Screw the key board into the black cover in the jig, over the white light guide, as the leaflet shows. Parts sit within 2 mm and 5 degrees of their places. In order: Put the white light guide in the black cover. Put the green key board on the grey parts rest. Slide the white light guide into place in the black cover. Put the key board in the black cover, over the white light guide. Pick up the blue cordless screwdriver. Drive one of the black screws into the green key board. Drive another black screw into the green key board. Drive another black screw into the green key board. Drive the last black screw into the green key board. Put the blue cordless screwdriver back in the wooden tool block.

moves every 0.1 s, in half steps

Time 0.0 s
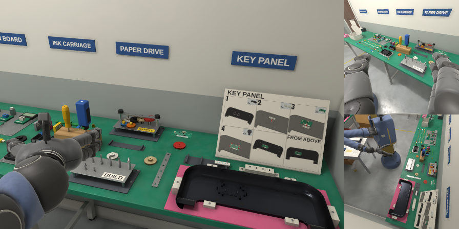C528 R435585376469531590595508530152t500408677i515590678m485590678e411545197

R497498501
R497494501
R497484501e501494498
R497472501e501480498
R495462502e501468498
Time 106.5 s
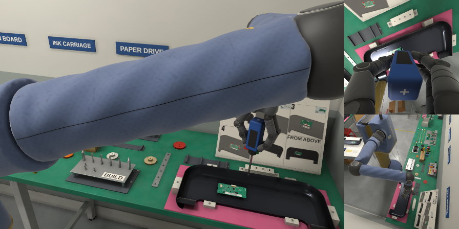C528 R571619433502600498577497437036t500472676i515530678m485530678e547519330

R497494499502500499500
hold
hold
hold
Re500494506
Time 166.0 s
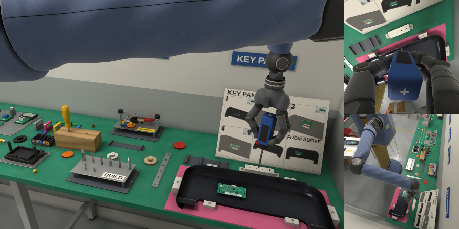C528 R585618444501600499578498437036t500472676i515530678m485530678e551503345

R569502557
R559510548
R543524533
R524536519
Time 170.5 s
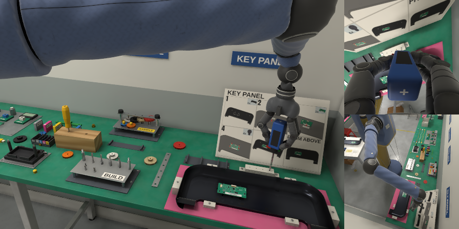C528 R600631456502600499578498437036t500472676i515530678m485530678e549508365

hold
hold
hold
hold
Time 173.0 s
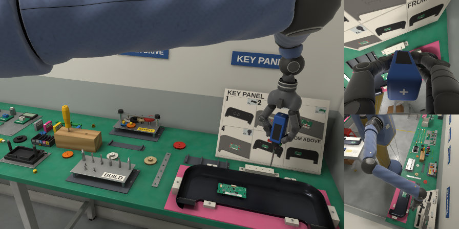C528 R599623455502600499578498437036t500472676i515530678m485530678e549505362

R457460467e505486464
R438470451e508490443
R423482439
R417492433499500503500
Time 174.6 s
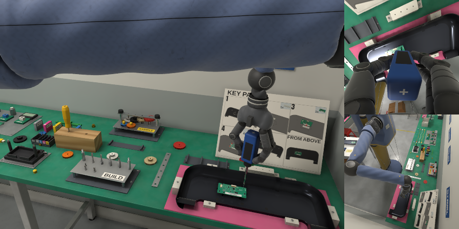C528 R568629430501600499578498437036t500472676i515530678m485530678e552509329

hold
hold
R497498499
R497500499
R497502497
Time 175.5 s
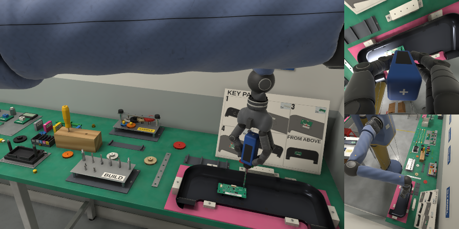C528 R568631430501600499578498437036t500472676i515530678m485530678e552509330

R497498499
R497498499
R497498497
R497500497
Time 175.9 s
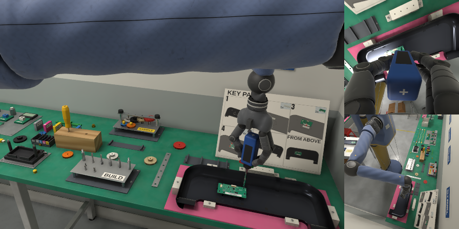C528 R568631430501600499578498437036t500472676i515530678m485530678e552510330

hold
R497502499
hold
hold
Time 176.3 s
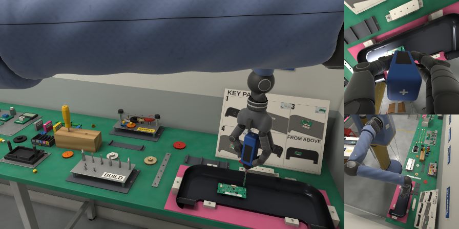C528 R568631430502600499578498437036t500472676i515530678m485530678e552510330

hold
hold
hold
hold
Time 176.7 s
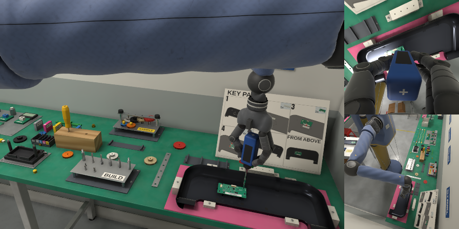C528 R568631430502600499578498437036t500472676i515530678m485530678e552510330

hold
hold
hold
hold
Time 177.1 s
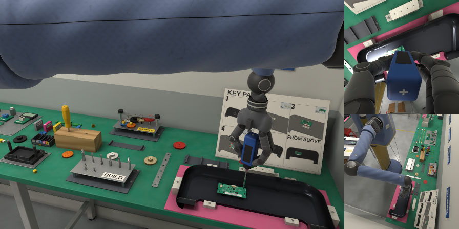C528 R568631430501600499578498437036t500472676i515530678m485530678e552510330

hold
hold
R497500497
hold
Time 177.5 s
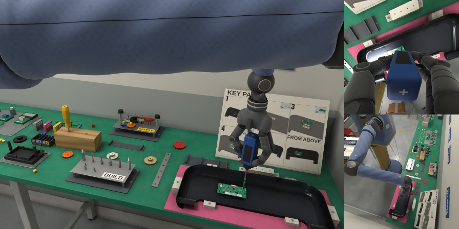C528 R568631430501600499578498437036t500472676i515530678m485530678e552510330

hold
R497498497
hold
hold
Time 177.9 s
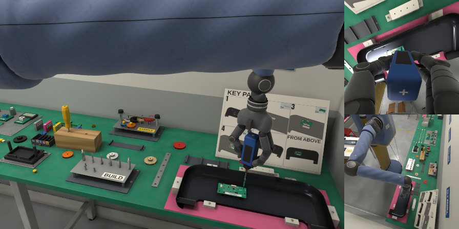C528 R568631430501600499578498437036t500472676i515530678m485530678e552510330

hold
hold
hold
hold
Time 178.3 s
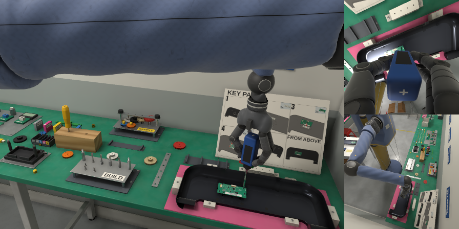C528 R568631430501600499578498437036t500472676i515530678m485530678e552510330

hold
hold
hold
hold
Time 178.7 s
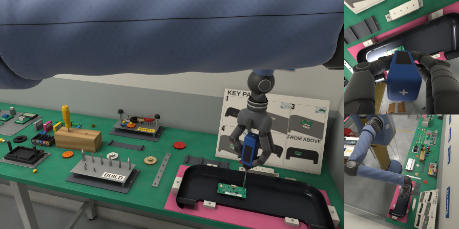C528 R568631430501600499578498437036t500472676i515530678m485530678e552510330

hold
R497498499
R497502499
R497508499
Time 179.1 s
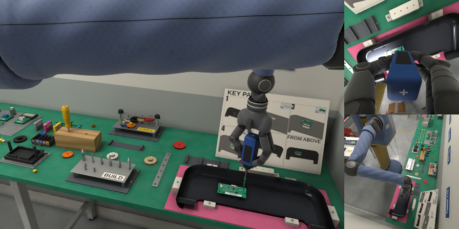C528 R568631430501600499578498437036t500472676i515530678m485530678e552510330

R497510499
R497512497
R499514496500502500500
Rt500528488i500478493m500478493
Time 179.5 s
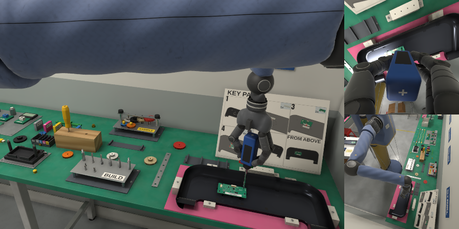C528 R568632430502600499577498437035t500472676i515529677m485529677e552510330

R498514494
R498516494
hold
R496514495500502500500
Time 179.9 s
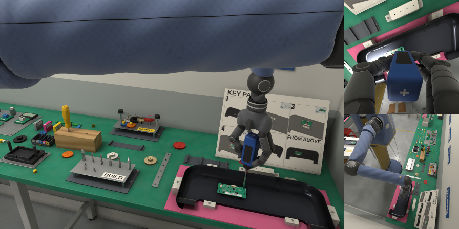C528 R568632430502600499577498437035t500472675i515530677m485530677e552510330

hold
hold
R496514495
hold
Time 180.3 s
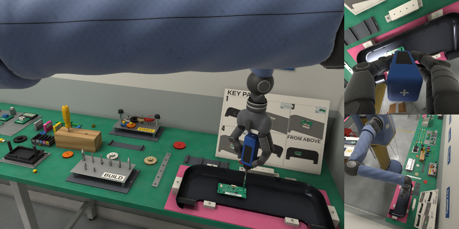C528 R568632430502600499577498436035t500472675i515530677m485530677e552510330

hold
R498514494
R498514494501502502500
hold
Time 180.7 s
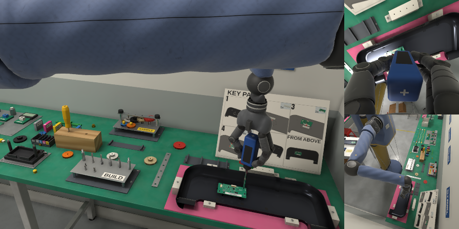C528 R568632430502600499577498436035t500472675i515530677m485530677e552510330

R496514495500502500500
hold
R496514495
hold
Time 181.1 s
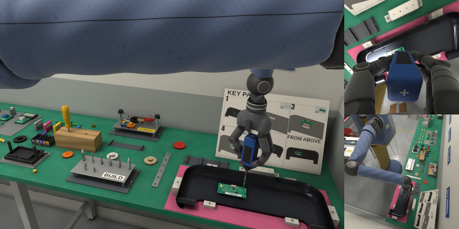C528 R568633430502600499576498435035t500472675i515530677m485530677e552510330

hold
R496514495
R496514495500502500500
R496514495
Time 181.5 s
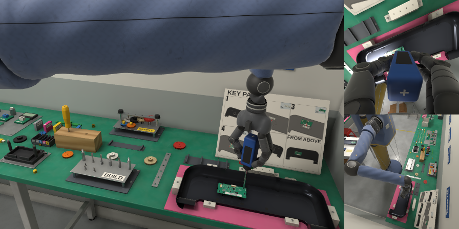C528 R568633430502600499576498435035t500472675i515530677m485530677e552510330

hold
R497496499500500500500
hold
hold
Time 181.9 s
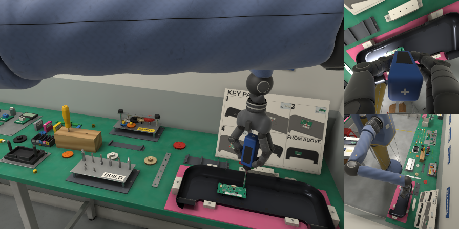C528 R568633431503600499577497436035t500472675i515530678m485530677e552510330

R497496497
hold
R495494498
R496480500
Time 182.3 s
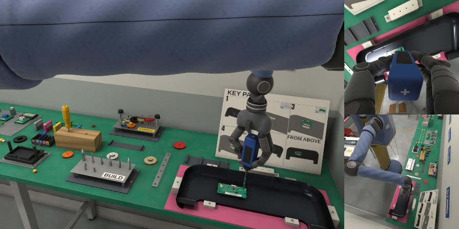C528 R568633430502600499577497436035t500472676i515530678m485530677e552510330

R497462499502502499500
R486436497504504494500
R474416493506506489500
R447404490516508479500
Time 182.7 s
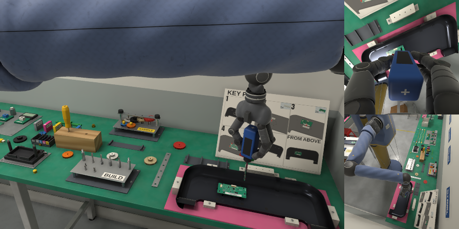C528 R566622430506600502575496434035t500472675i515530678m485530677e552510324

R420408488523510472500
R394426491527512470500
R381448503529514474500
R378470523523516487500e502490510
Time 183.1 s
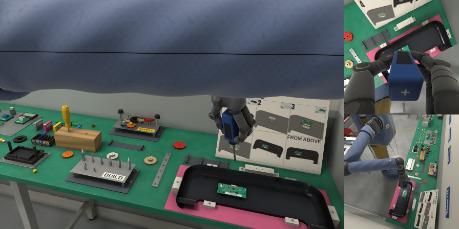C528 R547606429527594519568495426036t500472675i515530678m485530677e550513311

R380486533517516500500e505472541
R386492543512518508500e507462564
R389496540511518513500e502468574
R388494543509520514500e504464578
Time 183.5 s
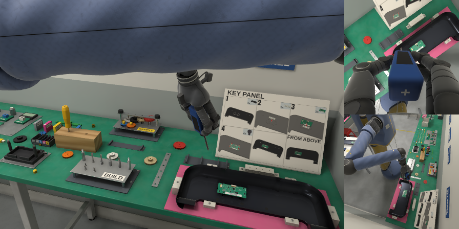C528 R523605437528593525557505418035t500472675i515530678m485530678e552505325

R390496542510520515500e498464584
R390496542510520515500
R388496543510520515500
R388496543510522515500e488474597
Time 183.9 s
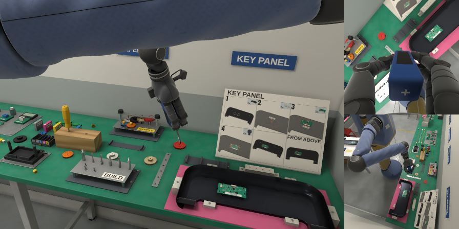C528 R500605446523593529543517411035t500472675i515530678m485530678e550497347

R389496545508522516500e484472598
R391494546509522518500e477474597
R388496543508522516500e474478600
R390496542508522516500e469484599
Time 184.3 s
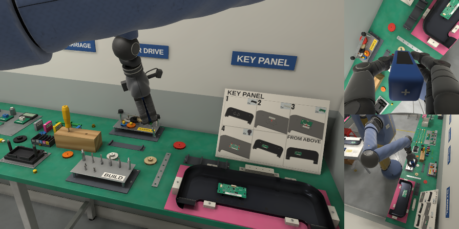C528 R477605455517593531526526407035t500472675i515530678m485530678e544490371

R390496544508520516500e466488596
R393496545506520517500e463490593
R392496543506520517500e458492593
R392496543506518517500e454494588
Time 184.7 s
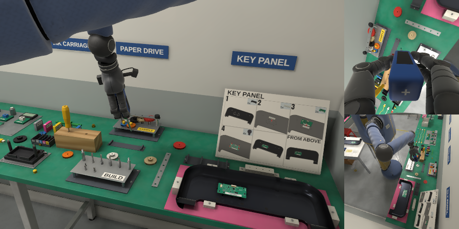C528 R454605465512593534508533406035t500472675i515530678m485530678e535486395

R391496546504518516500e453496589
R395492555496516517500e444494588
R398488569485516516500e432492592
R405486581471514513500e423488596
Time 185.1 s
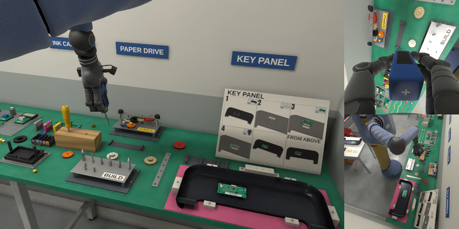C528 R433604477505595529492530405035t500472675i515530678m485530678e520483416

R408486591461514511500e409492603
R412496589462512508500e399504605
R414510578467510504500e397512599
R431524554479506502500e409498575
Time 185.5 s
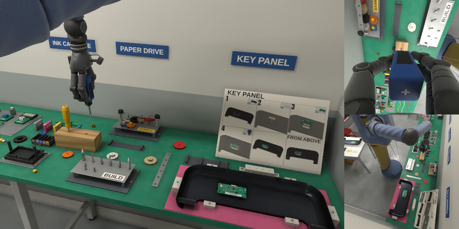C528 R414605495501600502482502402035t500472675i515530678m485530678e499483439

R454534530490504502500e433496549
R480530510e470502522
R491522499502502499500e494516511
R497512499e503514503
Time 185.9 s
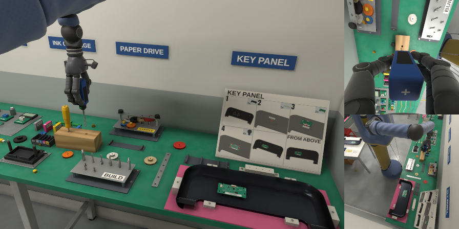C528 R408612499501600497480497402035t500472675i515530678m485530678e489483446

hold
R496500501
hold
hold
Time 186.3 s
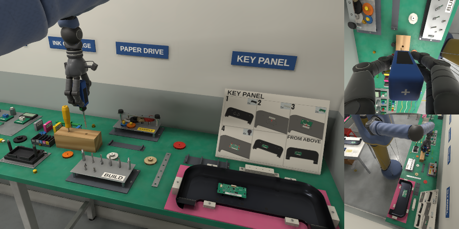C528 R408613499501600498480498402035t500472675i515530678m485530678e489483447

hold
hold
hold
R497496497
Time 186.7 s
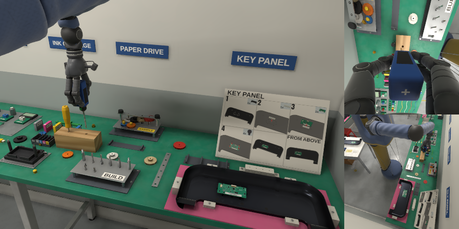C528 R408613499501600498480498402035t500472675i515530678m485530678e489483446

R499496496
hold
hold
hold
R496504495
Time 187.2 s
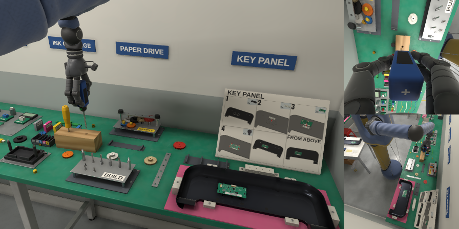C528 R408613499501600498480498402035t500472675i515530678m485530678e489483446

R496512491500498500500
R500526489499498503500
R503536490499498503500
R502546493
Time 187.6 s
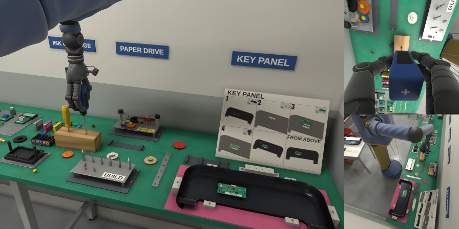C528 R408619497500600497481497402035t500472675i515530678m485530678e491488447

R499546496
R496546500
R496544500e499532509
R497536499500500500500e498526507
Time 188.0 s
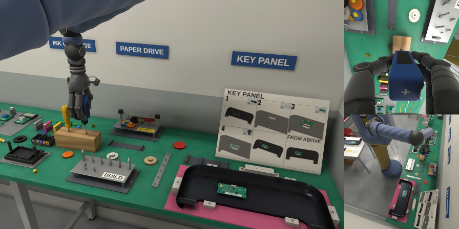C528 R408629497500600497481497402035t500472675i515530678m485530678e490495449

R499526496e501520504
R497518497e500520504
R497510499e503512501
R497504499e499510503
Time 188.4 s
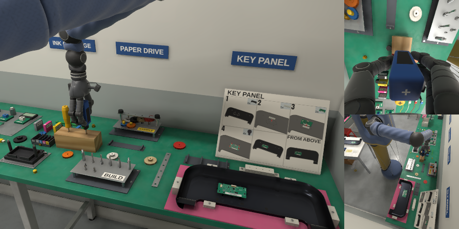C528 R409634497500600497481497402035t500472675i515530678m485530678e490498450

Re502502499
Rt500527490
hold
hold
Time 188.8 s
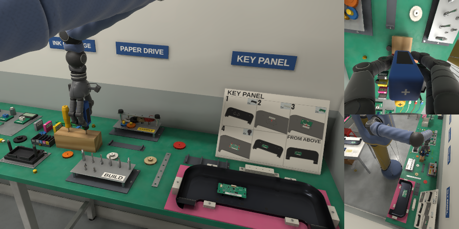C528 R409635497500600497481497402036t500472676i515530678m485530678e490498450

R498498501498500501500
R497500499t500521493i500482495m500483495
R497500499500500500500t500507498i500494499m500494499
Rt500499500i500501500m500501500
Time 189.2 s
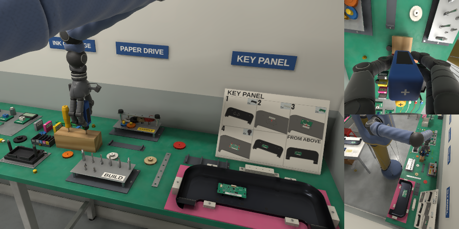C528 R409635497499600497481497402036t500472676i515530678m485530678e490498450

Rt500498500i500502500m500502500
Rt500497500i500503500m500503500
Rt500496500i500504500m500504500
Rt500485500i500512500m500513500
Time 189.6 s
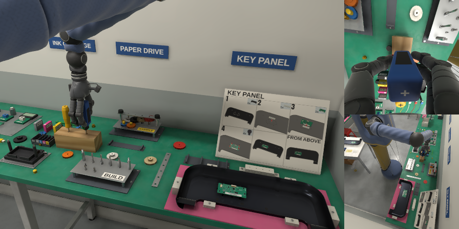C528 R409635497499600497482497402043t500468676i515533678m485534678e490499450

Rt500484500i500513500m500515500
Rm500511500
Rm500505500
hold
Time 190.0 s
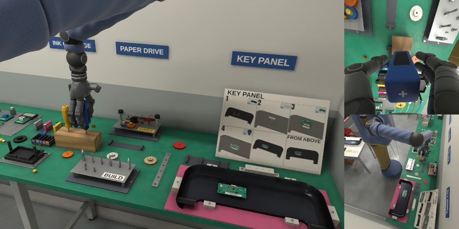C528 R409635497499600497482497402071t500453676i515546678m485547678e490499450

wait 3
R497496497
R497484497
R497470499
R498450501
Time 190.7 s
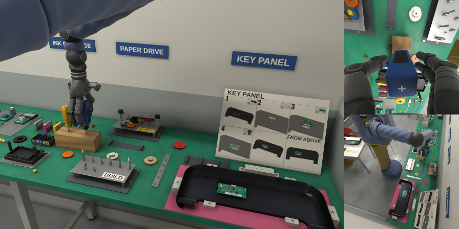C528 R409632497499600497482497402072t500452676i515546678m485547678e490497449

R497432499
R497408499e507440480
R497392499502500499500
R498392501511500500500
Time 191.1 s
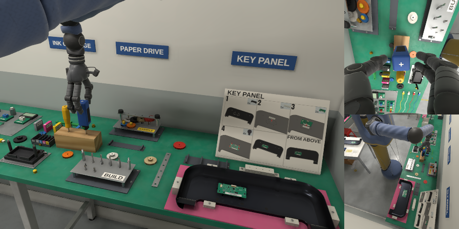C528 R409615497499600498481498402072t500452676i515546678m485547678e492485445

R499406496522500500500
R500430494534500500500
R500450494545500500500e540474455
R495460493548500501500e541482456
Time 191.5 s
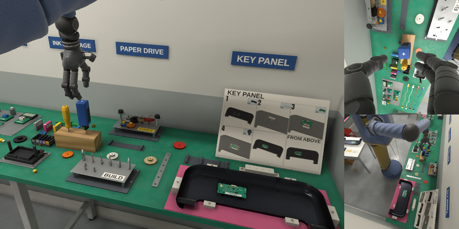C528 R409600497499598521481520404072t500452676i515546678m485547678e499476436

R495462493548500501500e537490462
R496466495541500501500e531498469
R496466495534500500500
R497468497523500500500
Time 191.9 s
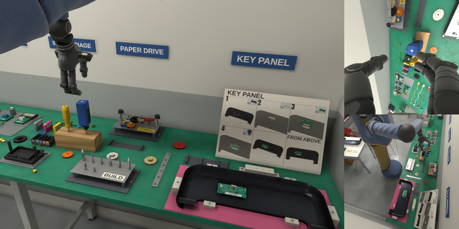C528 R409592497499587549481548414072t500452676i515546678m485547678e504473430

R497472497513500501500
R497484499
hold
hold
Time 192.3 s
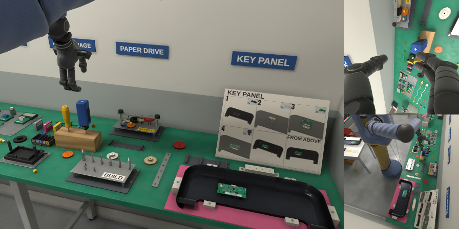C528 R409589497498584554481553417072t500452676i515546678m485547678e505472428

hold
hold
R495498498
hold
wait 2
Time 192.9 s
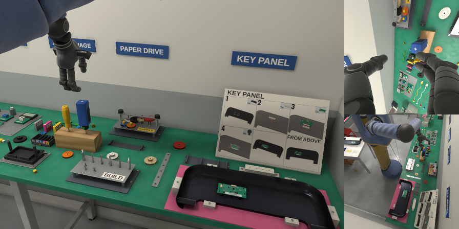C528 R409589497498584554481553417072t500452676i515546678m485547678e505472428

hold
hold
hold
hold
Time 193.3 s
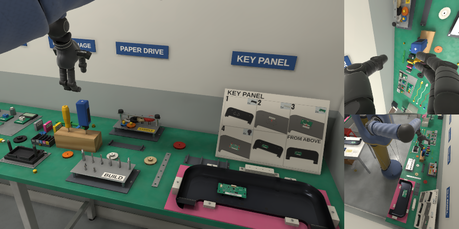C528 R409589497498584554481553417072t500452676i515546678m485547678e505472428

hold
hold
hold
hold
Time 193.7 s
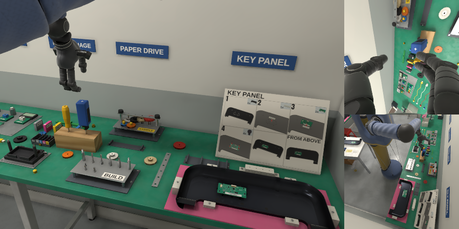C528 R409589497498584554481553417072t500452676i515546678m485547678e505472428

done
